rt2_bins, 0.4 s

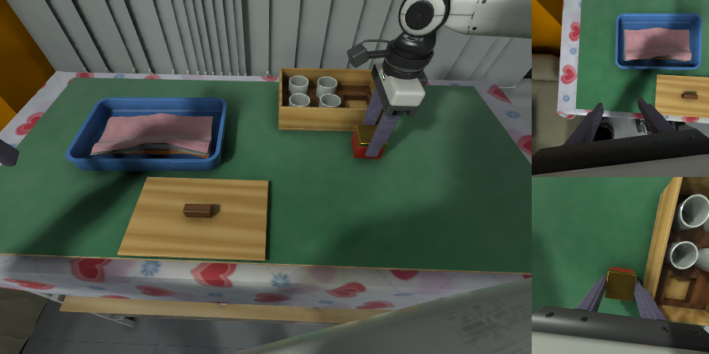R 492 -325 47, 0 0 -100, 97 -26 0, 58. L 443 314 198, 19 -1 -98, -5 -100 0, 80. Base. Head -12 53. Camera 142 -16 457, 58 -13 -80, -22 -98 0

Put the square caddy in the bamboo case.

0 128 128 140 128 128 128 148 128 128 128 128 128 128 96 128 128 128 128 128
